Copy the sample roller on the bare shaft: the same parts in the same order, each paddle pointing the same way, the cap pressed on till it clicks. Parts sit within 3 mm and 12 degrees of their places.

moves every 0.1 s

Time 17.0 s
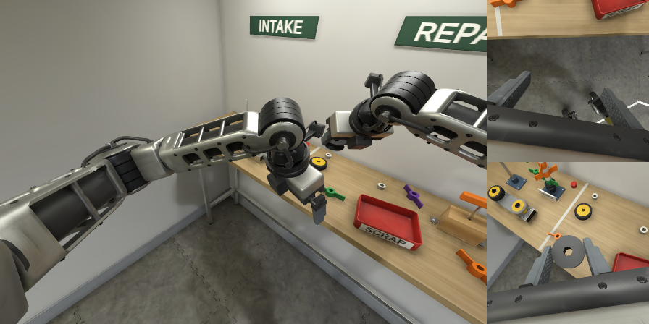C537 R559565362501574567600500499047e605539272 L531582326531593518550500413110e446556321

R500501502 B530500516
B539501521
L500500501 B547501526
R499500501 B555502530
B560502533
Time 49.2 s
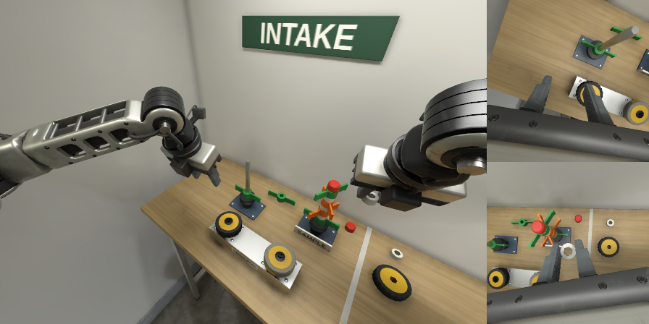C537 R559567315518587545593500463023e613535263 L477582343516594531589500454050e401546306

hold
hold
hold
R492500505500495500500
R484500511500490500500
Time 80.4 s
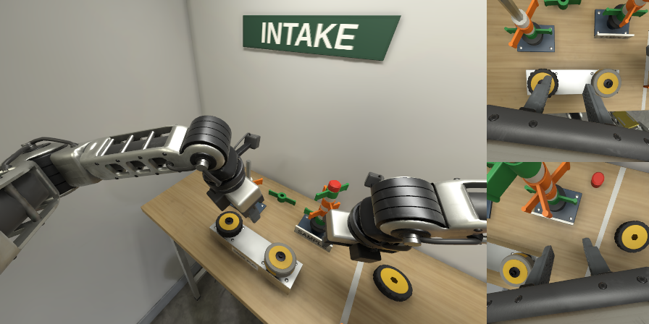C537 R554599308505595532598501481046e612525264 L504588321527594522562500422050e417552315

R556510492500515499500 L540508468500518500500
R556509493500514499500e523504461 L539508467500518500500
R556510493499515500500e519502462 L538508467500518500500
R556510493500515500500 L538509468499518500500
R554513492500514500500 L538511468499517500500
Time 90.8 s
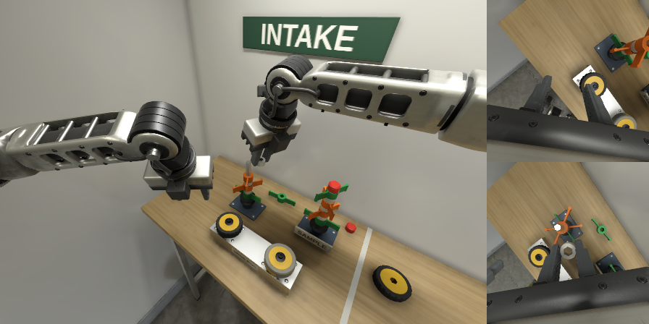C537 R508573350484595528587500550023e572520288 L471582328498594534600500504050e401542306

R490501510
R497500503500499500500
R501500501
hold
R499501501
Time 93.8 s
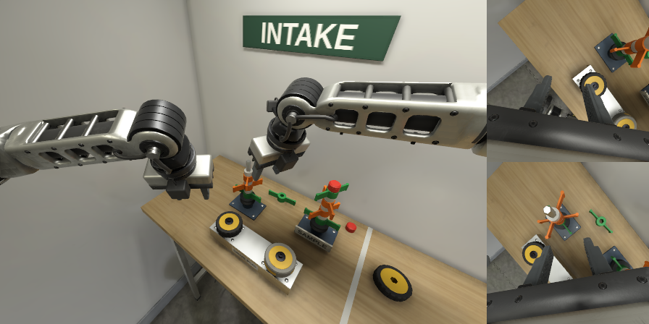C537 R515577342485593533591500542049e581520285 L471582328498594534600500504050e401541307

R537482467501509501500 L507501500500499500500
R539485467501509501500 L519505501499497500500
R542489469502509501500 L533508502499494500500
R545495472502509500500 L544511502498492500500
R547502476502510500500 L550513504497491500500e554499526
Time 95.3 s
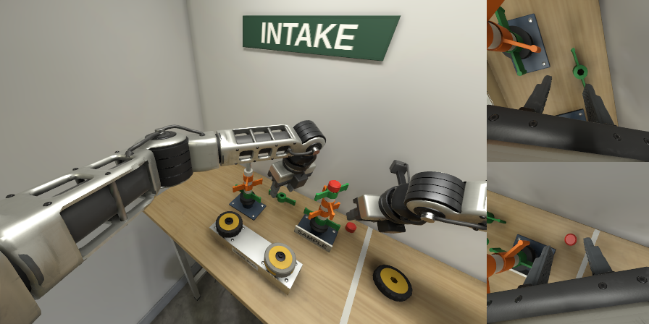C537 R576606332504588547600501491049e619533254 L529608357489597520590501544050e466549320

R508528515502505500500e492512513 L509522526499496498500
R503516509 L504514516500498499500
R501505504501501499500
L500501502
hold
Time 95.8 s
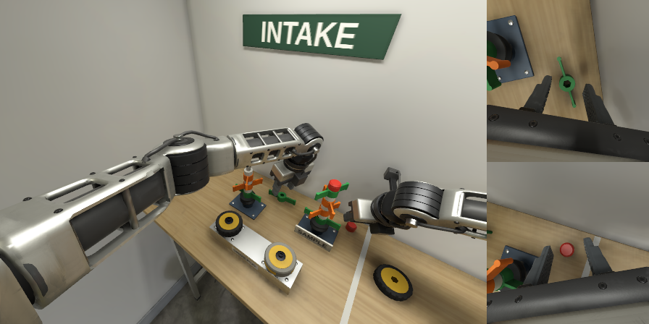C537 R578612335506587549599500487049e617536257 L531612363489598519588500547050e474551317

hold
R500507501 L500508500
R500515501 L499516501
R499518501 L500519501500500499500
R499515501500500501500 L500516501
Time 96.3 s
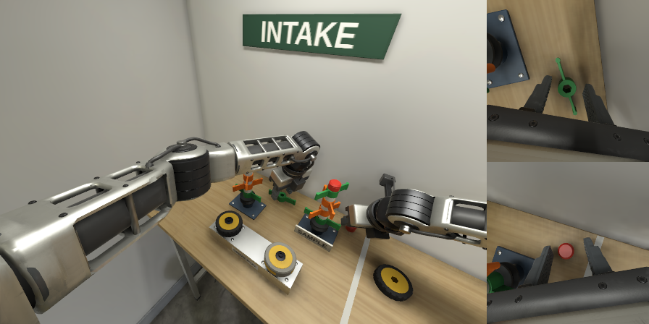C537 R578617335506587549599500487049e616539258 L531618363490598519588500547050e475553316

R499510501 L499510500
R500505500500500500460 L500505501500500500460
R500503500500500500460 L500502501500500500460
R501502500500500500472 L500502500500500500461
hold
L500501500
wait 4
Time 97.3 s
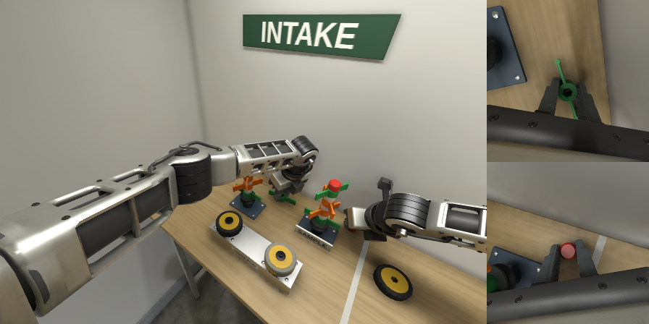C537 R577619336506587549599501487025e616541259 L531621363490598520588499547027e475555316

L500496499500504500500
L500490497500509500500
L500483496500514500500
L500479495500517500500
L498478495500517500500
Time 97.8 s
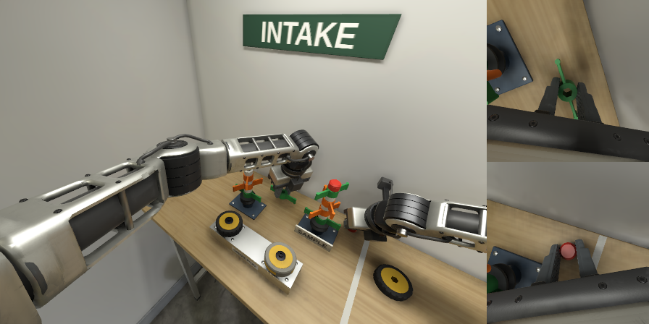C537 R577619336506587549599501487025e616541259 L531614361494598521596499529027e469552319

L497478495500518500500
L497478494500518500500
L498479494500518501500
L498479495500518501500
L497479495499518500500
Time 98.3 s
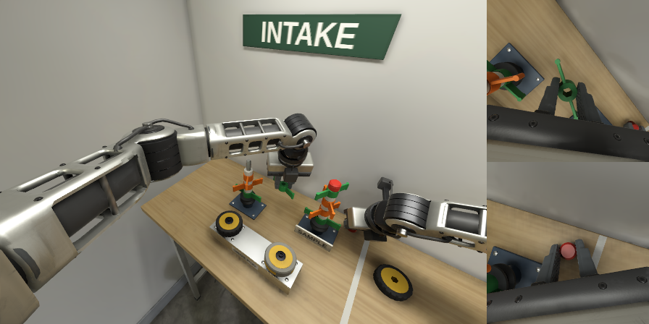C537 R577619336506587549599501487025e616541259 L529602358501597523600500495027e461547322

L497478495499518500500
R500500499 L497479495500518500500
R499490495500499500500 L497479496500518500500
R496477490500497500500 L495480497500518500500
R492465486500496500500e508479489 L494481497500518500500
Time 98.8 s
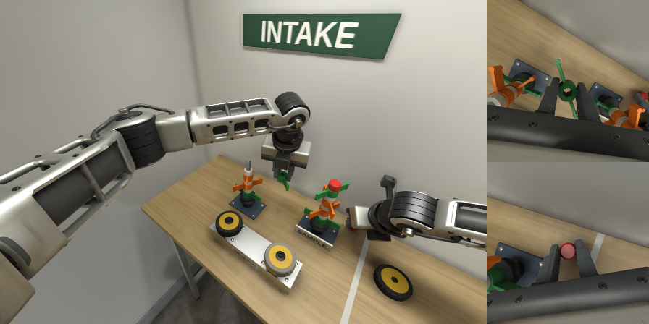C537 R577615333505587549599501489025e618538256 L527590356509597521592500461027e453541323

R488457483500495500500 L493482498500518500500
R484455482499494500500 L492482499499517500500
R481456482499493500500 L491483499499517500500
R476456484500493500500 L490484501500518500500
R471458486500493500500e496477502 L490484501500518500500
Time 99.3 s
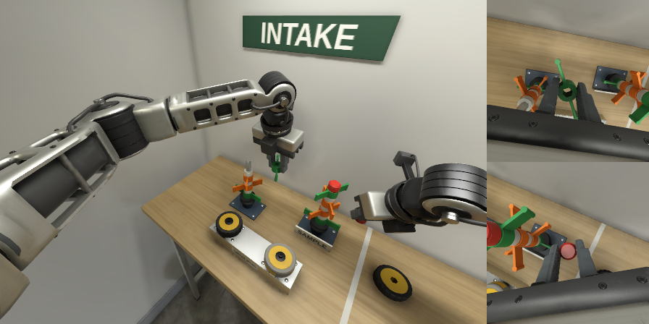C537 R569594325500587549600501499025e621528251 L523582355515598517577499436027e446538324

R466461490499493500500e491477511 L490484501500518500500
R461465495499493500500e487480518 L489485501500518501500
R457470501500492500500e481483525 L488486501500518501500
R455475507500492500500e476484529 L487488501500518500500
R454481515500493500500e470486533 L487489502500518500500
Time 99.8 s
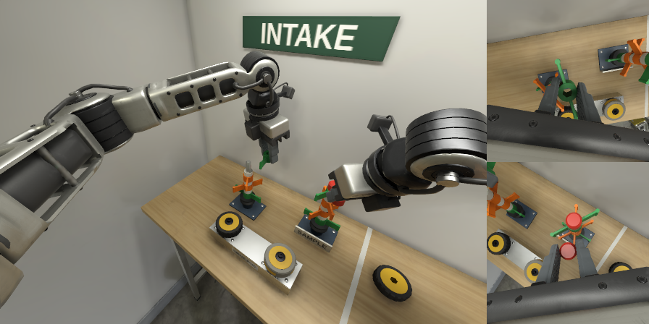C537 R546574322493587548599500515025e613517261 L516574356519598510547500412027e440535324

R455486520500493500500 L485491503500518500500
R465492518500494500500 L484493503500518500500
R478497513501496500500 L483496502500518500500
R490500507 L483500502500518500500
R497500502 L483502503499518500500
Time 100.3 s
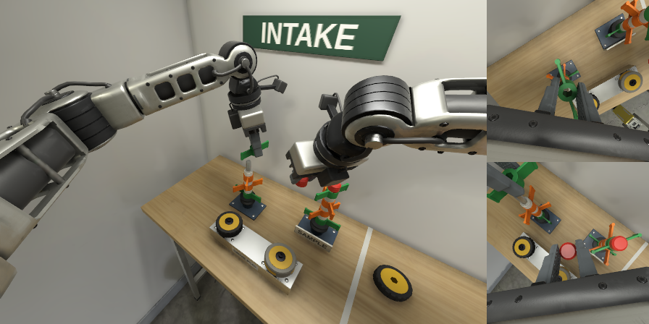C537 R530570330489587548597499523025e601514273 L508571357522597503514500401027e433534323

R500500500500500501500 L483504504500517501500
L485505503500516501500
L488505502500513500500
L492504502500509500500
L496502501
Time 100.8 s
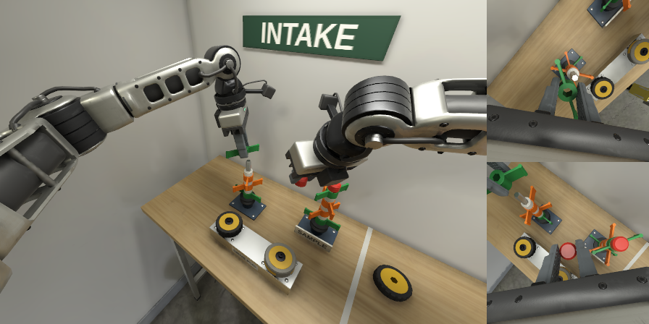C537 R530570330488587548597500523025e601514272 L500573358522598498488500401027e430535322

L499501500500501500500
hold
hold
L507500495
L513501490
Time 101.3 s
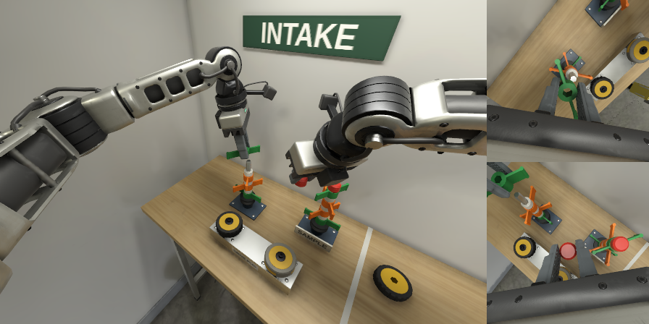C537 R530570330489587548597500523025e601514272 L502573357522598497487500401027e430536322

L511503491
L505506495
L501507499
L500506500
L500506500
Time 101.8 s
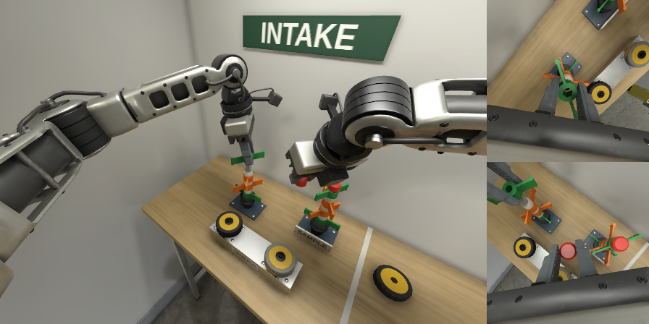C537 R530570330488587548597500523025e601514272 L504576355522598497487500401027e431537322

L500507500
L500513500
L500518500
L500516500
L500510500
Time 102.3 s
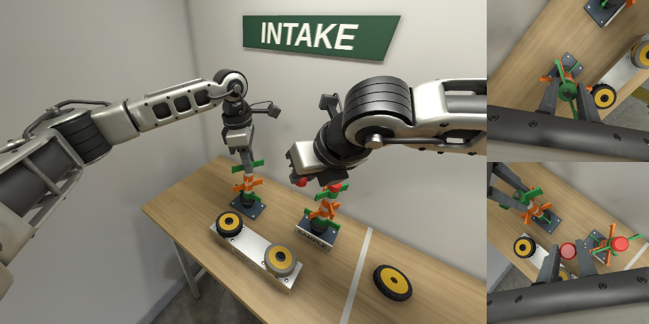C537 R530570330488587548597500523025e601514272 L504583355522598497487500401027e430540321

L500505500500499500500
hold
hold
L500500500500500500524
hold
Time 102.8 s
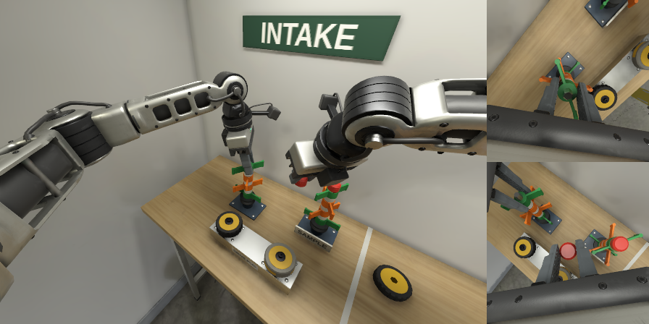C537 R530570330488587548597500523025e601514272 L504584355522598497488500401044e430541321

hold
L500499500
L499497500
L493488500500496499500
R498500501 L486480500500491498500
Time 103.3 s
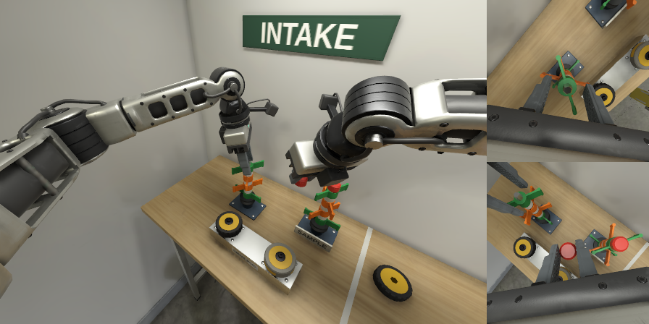C537 R530570330488587548597500523025e601514272 L502580355523597498492500400051e429540321

R490500508500498500500 L477478495500487498500
R479501517500496500500 L471481487500484497500
R468502524500495500500 L468489481500482497500
R462503529500494499500 L468497476500482497500
R461503531500493500500 L470504471500482497500
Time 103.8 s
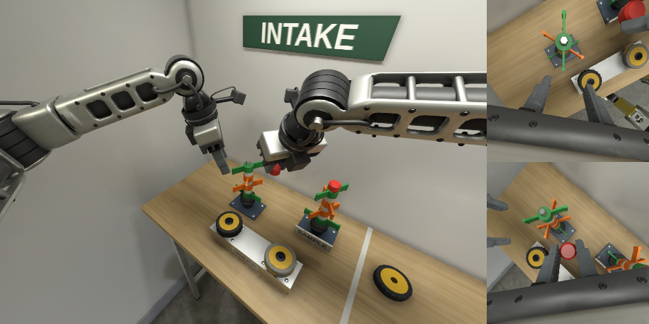C537 R515571342485588546595500532025e589516281 L486574345527596507523501403051e410538313

R462503530501493500500 L472509468500482496500
R469501524501495500500e468502513 L475513467501482496500
R478501517501496500500 L477516467501482497500
R489500509 L482514472500486498500
L488510480500490499500
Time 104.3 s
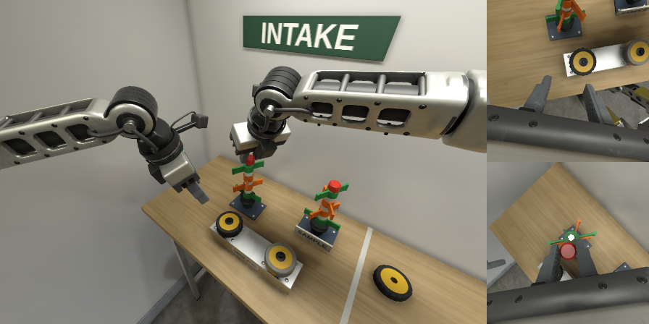C537 R503572351482587545592499539025e574519288 L474581329529594518552500414051e392539298

L494506489500495499500
hold
hold
hold
hold
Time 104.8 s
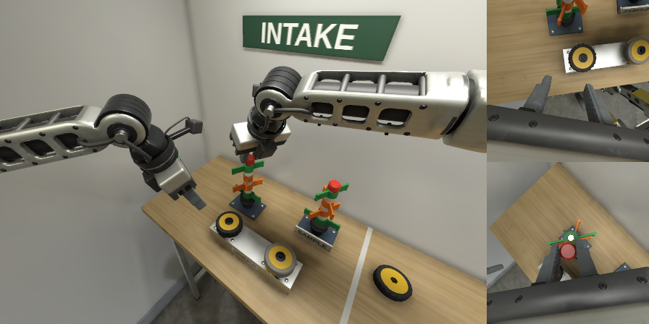C537 R503572351482587545592500539025e574518288 L473582327529594519554500416051e389539295

R500500509
R499501517500500501500
R498504514
R499506507
R500506503
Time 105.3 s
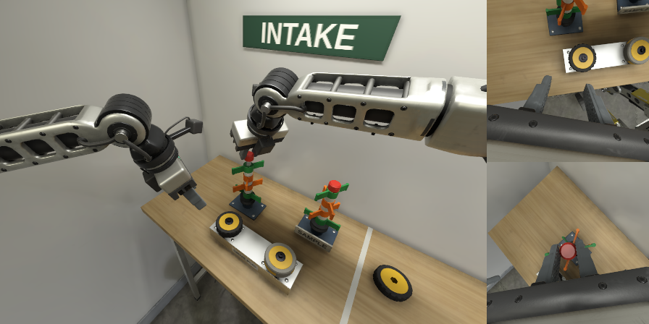C537 R503573356481587545592500538025e571521289 L473582327529594519554500416051e389539295

R500506501
R500506500
R500506499
R500506500
R501507500
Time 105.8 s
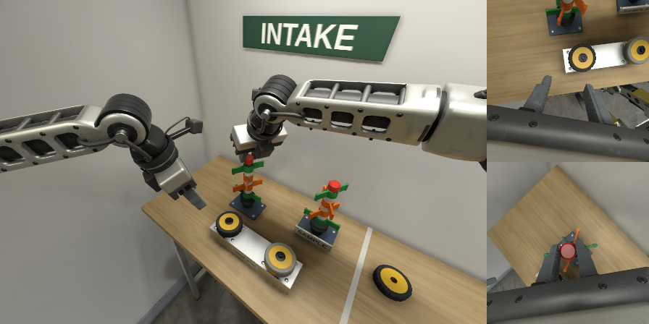C537 R502575357480587546592501539025e571522289 L473582327529594519554500416051e389539295

R501507500
hold
R501507501
hold
R501506501499499499500
R500504501499493499500
R500501500499486499500
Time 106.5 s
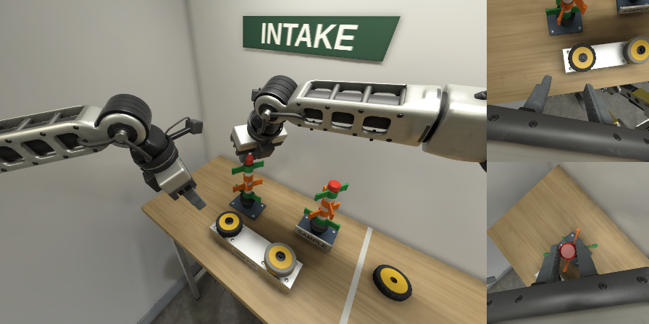C537 R502575357479587545591500542025e572523289 L474582327529594519554500416051e389539295

R500500500500483500500
R500500500500483500500
R500500500500482500500
R500501501500483500500
R500503500500490499500
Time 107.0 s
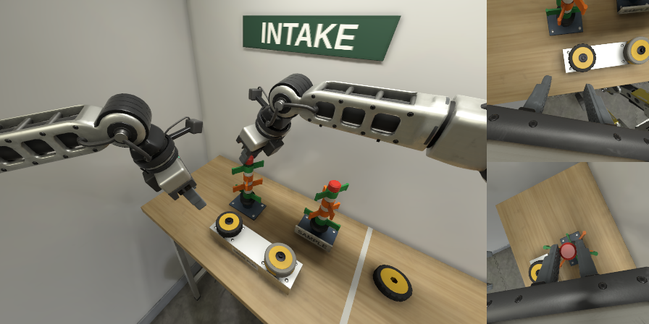C537 R502575356466587535573501568025e575527289 L473582327529594519554500416051e389539295

R501506500501496499500
hold
hold
R501502501
R501499500499500499500
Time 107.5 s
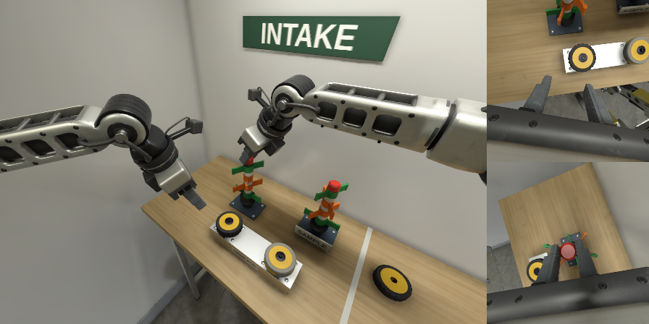C537 R502576356465587535571500571025e575527289 L474582327529594519554500416051e389539295

R501498500499495499500
R501498500500489500500 L500499500
R500498500500485500500
R501499500500486500500
R501502500501491500500
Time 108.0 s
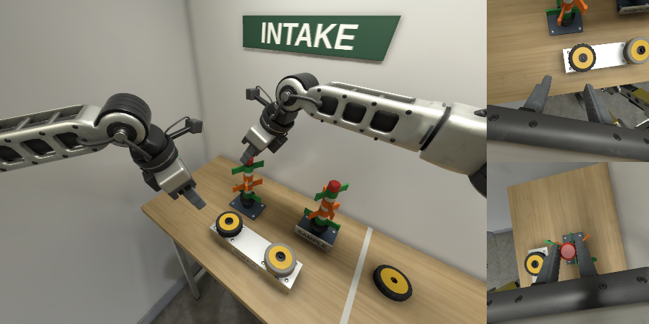C537 R502576356459587527556501583025e574530289 L473582327529594519554500416051e389539295

R501505500
R501506501
hold
hold
R501502501
R501499501499502499500
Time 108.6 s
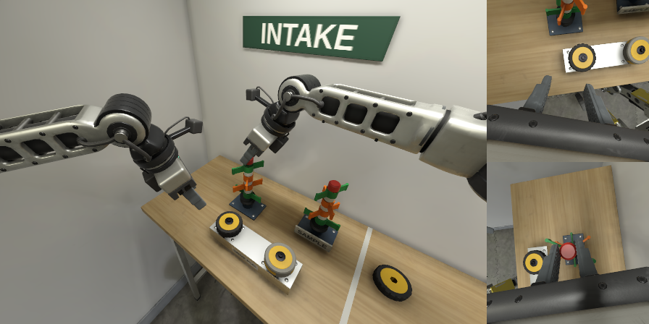C537 R502576356458587526553500585025e575530289 L473582327529594519554500416051e389539295

R501498501499509499500
R501498501500516500500
R501498501501520500500
R501498501500520500500
R501498502500520500500
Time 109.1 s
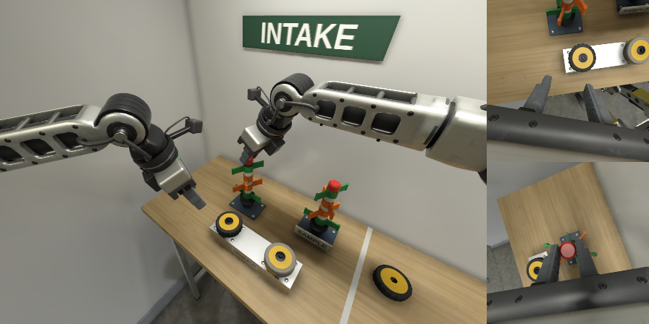C537 R502575356467587535573500568025e574526289 L473582327529594519554500416051e389539295

R500499502500518501500
R501502501501512501500
R501506501
hold
R500507501499500499500
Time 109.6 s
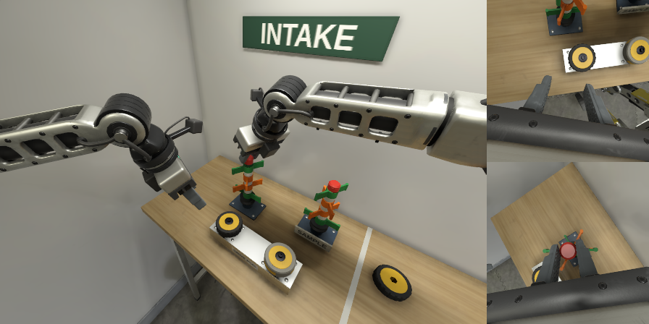C537 R502576357472587542584501554025e574525289 L473582327529594519554500416051e389539295

hold
hold
R501504501499506499500
R501501501499512499500
R501500501500515500500
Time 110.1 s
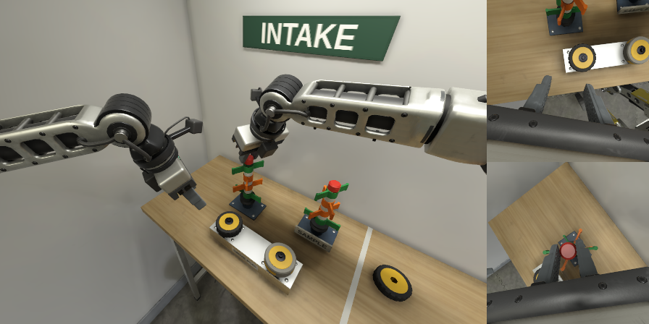C537 R502576356477587543588500547025e572523289 L473582327529594519554500416051e389539295

R501500501500515500500
R501500501500515500500
R501501501500514500500
R501503500500509500500
R500506500
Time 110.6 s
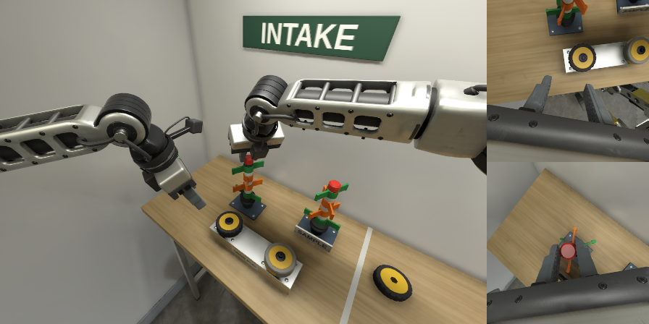C537 R503576357488587548597501524025e569521290 L473582327529594519554500416051e389539295

hold
hold
hold
R500501500
R500497500499500499500
R500496500500505499500
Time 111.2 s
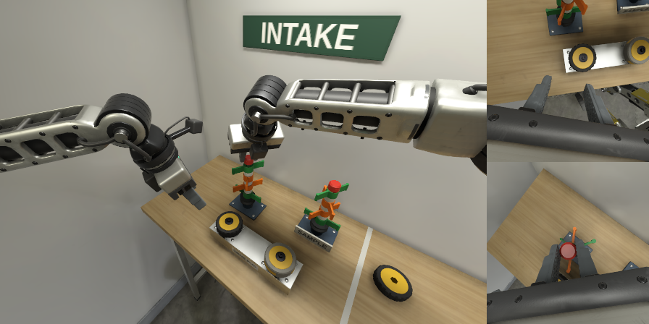C537 R503576356489587547597500523025e568521289 L473582327529594518554500416051e389539295

R501496500501511500500
R501496500501514501500
R501497500500515500500
R500501499500515500500
R500501500500513500500
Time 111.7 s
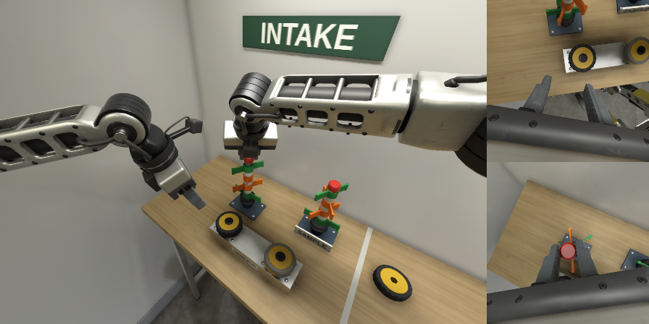C537 R503575357501587549600500498025e563519290 L473582327529594519554500416051e389539295

R500503500500508500500
R500506499
R500508500
R500508500
R500504500
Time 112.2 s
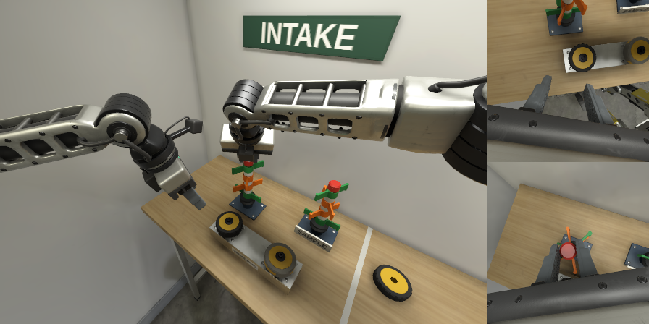C537 R503577357504587549600500491025e561520290 L473582327529594519554500416051e389539295

hold
R500503500499500500500
hold
hold
R500506500
R500509500
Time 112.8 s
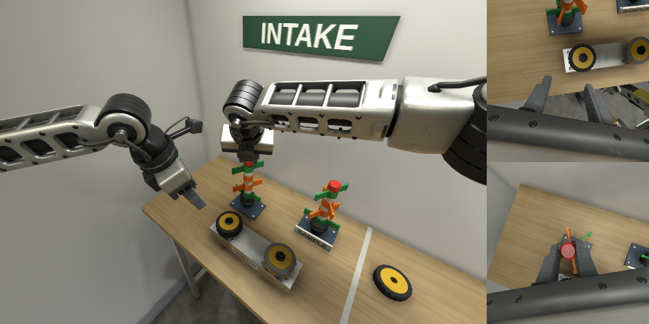C537 R503577357504587549600500491025e561520290 L473582327529594519554500416051e389539295

R500511500
R501513500
hold
hold
hold
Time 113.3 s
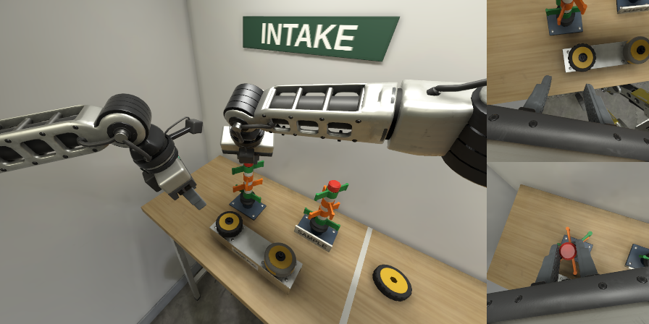C537 R503578357504586550600501491025e561520291 L473582327529594519554500416051e389539295

R501504500
R501498500e499495499
R501496500
hold
hold
hold
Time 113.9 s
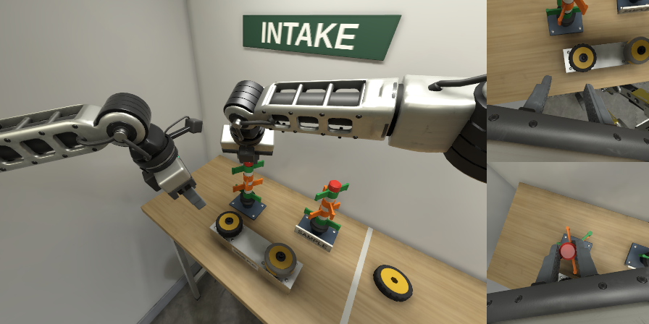C537 R503578356504587548600501491025e561519290 L473582327529594519554500416051e389539295

hold
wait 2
R501496500501500500523
hold
R500498499
hold
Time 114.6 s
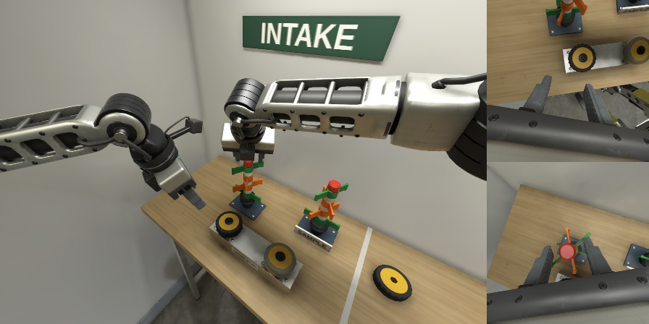C537 R503576357504587549600501491048e561519290 L473582327529594519554500416051e389539295

R498497495
R498490486
R498482477
R497476470
R497473466
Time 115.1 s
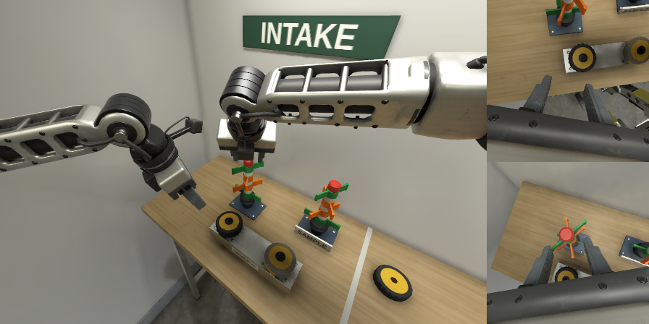C537 R502569348504587549600501491048e564513288 L473582327529594519554500416051e389539295

R496472464
R497476469
R498482477
R499489486
R499496493
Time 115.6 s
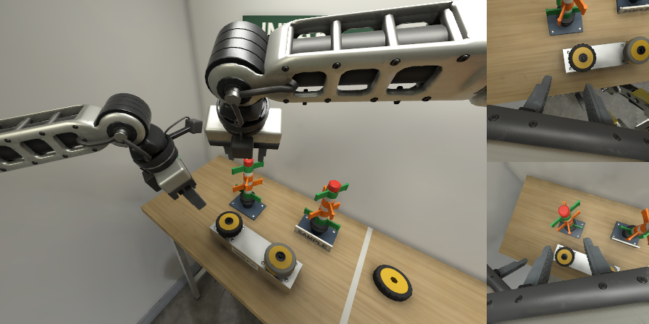C537 R501558333504587549600501491048e568504285 L473582327529594519554500416051e389539295

hold
hold
hold
hold
hold
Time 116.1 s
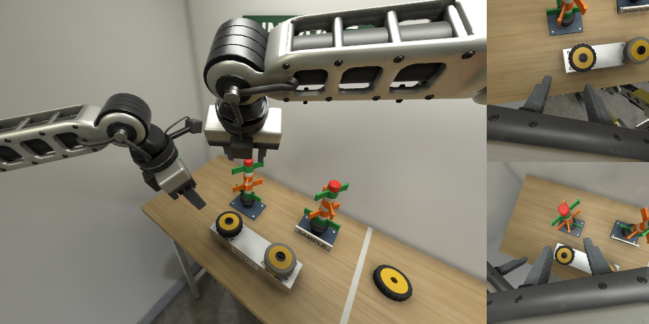C537 R501558333504587549600501491048e568504285 L473582327529594519554500416051e389539295

hold
hold
hold
hold
hold
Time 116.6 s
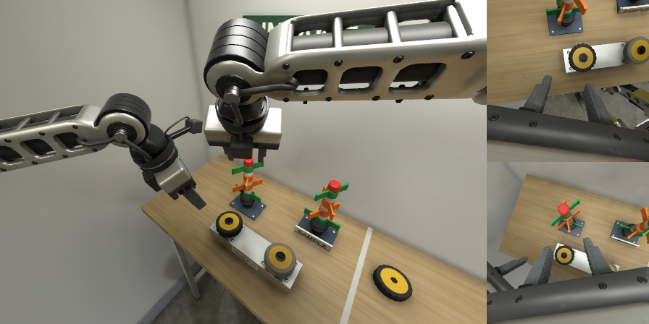C537 R501558333504587549600501491048e568504285 L473582327529594519554500416051e389539295

done
